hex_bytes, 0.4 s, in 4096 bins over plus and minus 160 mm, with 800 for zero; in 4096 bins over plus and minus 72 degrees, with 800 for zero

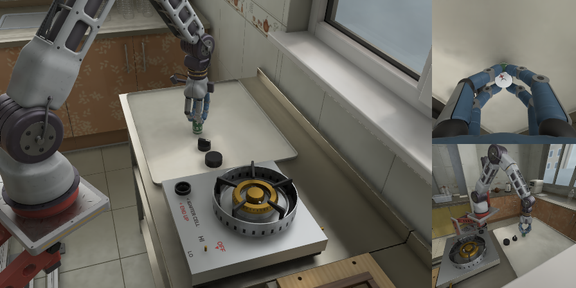R -42 709 1110, 0 100 0, 30 0 95, 4, tips 19 -10 145, 18 10 145, -18 11 145, -18 -12 145. Base. Camera 775, 2 59 81, 100 -3 0

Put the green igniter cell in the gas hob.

73B4A257E800800800FFF80080080080080080080080080080080D7F3800800800
